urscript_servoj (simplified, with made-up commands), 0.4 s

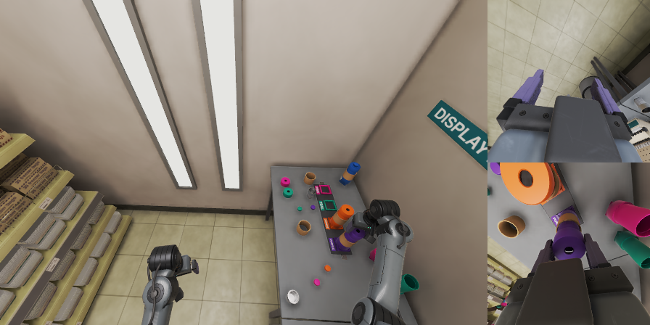R joints 15 11 49 78 -34 -98 18, 401 -579 1001, 0 0 -100, -57 -82 0, 58. L joints 2 1 -13 101 5 -102 9, 432 167 1009, 0 0 -100, 0 -100 0, 94. Torso joints 666. Base. Head -15 48. Camera 236 -20 1798, 64 -17 -75, -25 -97 0
right: servoj([0.2646, 0.2006, 0.8637, 1.3605, -0.5859, -1.7067, 0.3129])
right: rq_move(97)
left: servoj([0.0306, 0.0107, -0.2284, 1.7581, 0.0810, -1.7863, 0.1489])
left: rq_move(0)
set_torso([0.666])
set_base([0.000, 0.000, 0.0000])
set_head([-0.2572, 0.8412])

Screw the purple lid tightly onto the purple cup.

right: servoj([0.2569, 0.2091, 0.8502, 1.3371, -0.5794, -1.6781, 0.3182])
right: rq_move(107)
set_base([0.000, 0.000, -0.0001])
